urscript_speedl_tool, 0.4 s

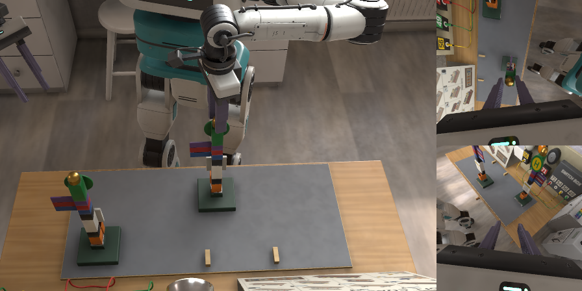R -434 856 841, 42 82 -39, -69 0 -73, 48. L 9 823 723, 0 100 0, -33 0 94, 34. Base. Camera 1148, 1 78 62, 100 -1 0

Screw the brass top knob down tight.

speedl(in_tool([0.000, 0.000, 0.000, 0.00, 0.00, 0.00]), a=5) # right
rq_move(159) # right
speedl(in_tool([-0.001, 0.001, 0.000, 0.01, 0.00, -2.25]), a=5) # left
rq_move(188) # left
set_base([0.000, 0.000, 0.000])
